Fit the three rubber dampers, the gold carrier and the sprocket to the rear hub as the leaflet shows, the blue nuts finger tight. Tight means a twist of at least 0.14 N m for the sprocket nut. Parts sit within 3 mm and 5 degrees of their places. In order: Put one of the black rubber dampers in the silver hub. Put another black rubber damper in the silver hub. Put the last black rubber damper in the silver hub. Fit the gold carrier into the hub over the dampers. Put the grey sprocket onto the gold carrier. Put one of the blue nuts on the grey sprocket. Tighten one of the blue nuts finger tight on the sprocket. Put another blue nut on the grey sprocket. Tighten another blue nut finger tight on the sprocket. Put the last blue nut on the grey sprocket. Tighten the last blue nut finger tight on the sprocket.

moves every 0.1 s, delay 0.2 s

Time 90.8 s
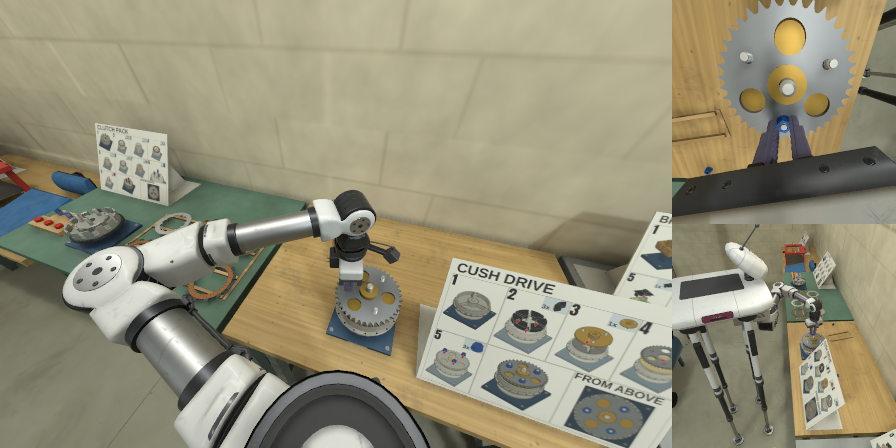C543 R508624326499600501486501401016e424572293

R501501499500559500500
R501501499500559500500
R501501499500558501500e501493501
R500501499500558501500
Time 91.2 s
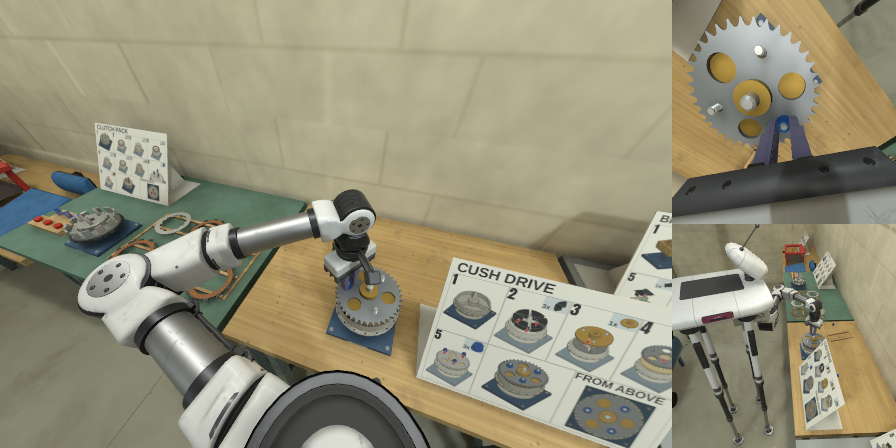C543 R508624326500600501415500447016e424577293

R500501499500558500500
R500501500499554500510
R501501500499534501500
R501501500500513500500
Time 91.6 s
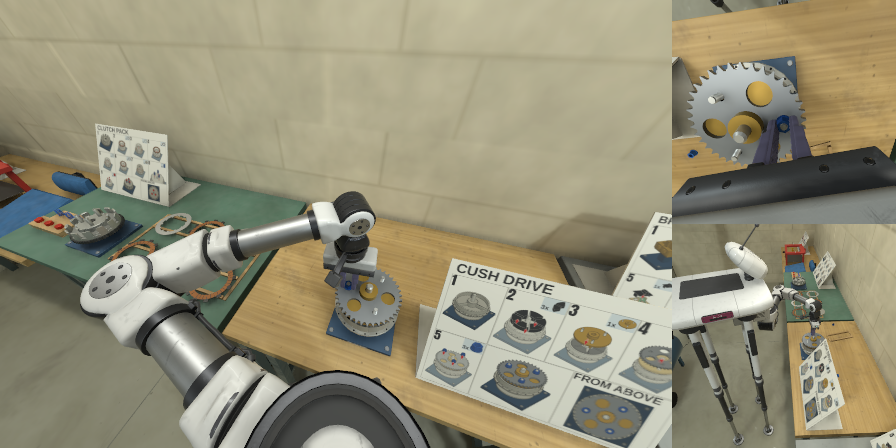C543 R508624326500600501405499531016e424578293

hold
hold
hold
R500500500500496501500
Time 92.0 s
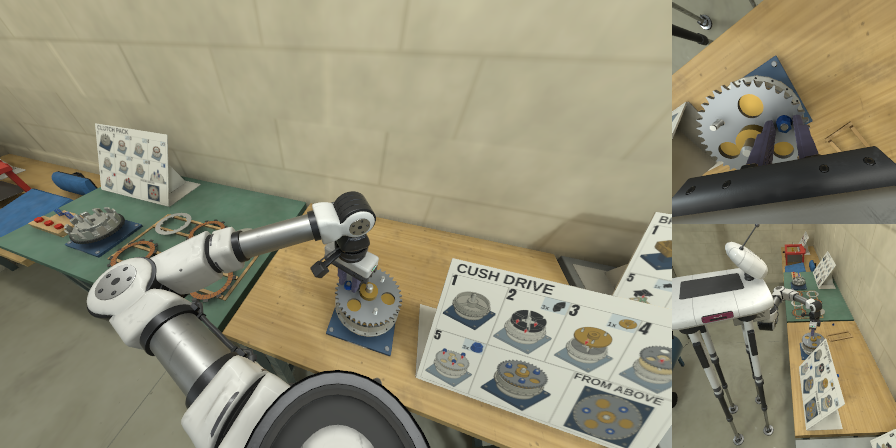C543 R508625326500600501419499559026e425580294

R500500500500476500500
R500500500500456500500
R499500500500446500500
R500500500500444500500
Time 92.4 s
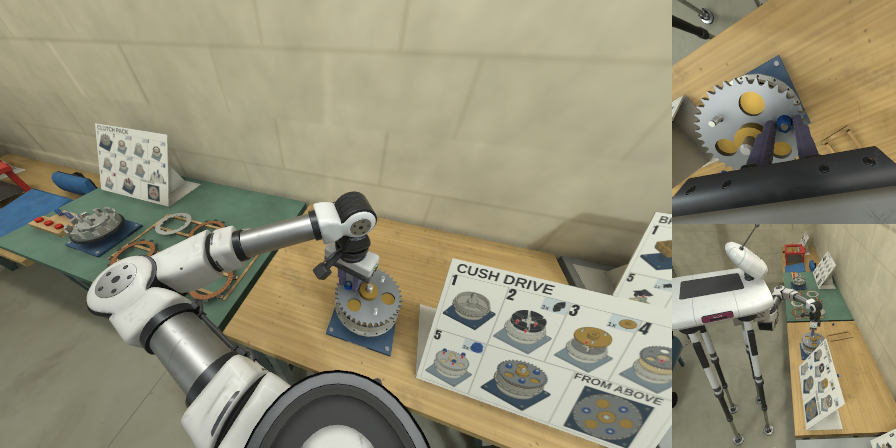C543 R508625326499600501411499546026e425579294

R500500500500444500500
R500499500500445500500
R500499500500444500500
R500500500500444500500
